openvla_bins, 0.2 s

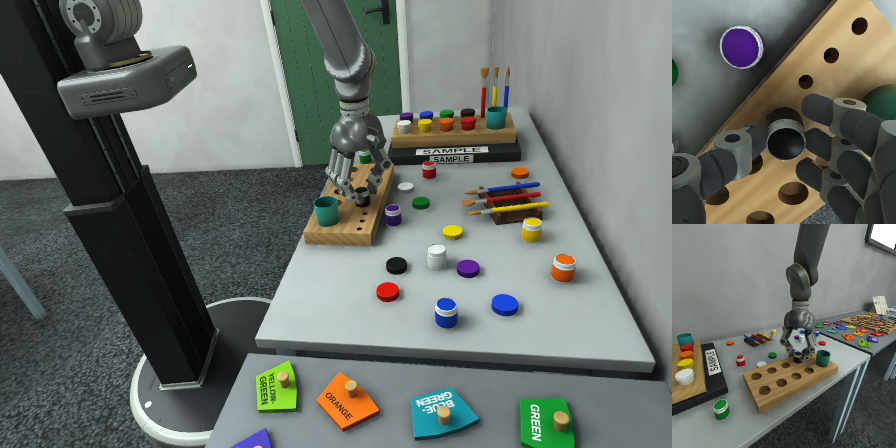R 60 -82 971, 11 85 52, -90 31 -30, 29, tips 0 -25 176, 30 22 177, 0 26 178, -30 22 177. Base. Camera 530, -14 -84 -53

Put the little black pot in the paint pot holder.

129 134 132 128 128 128 23 128 126 129 128 128 128 128 131 129 128 128 128 128 128 128
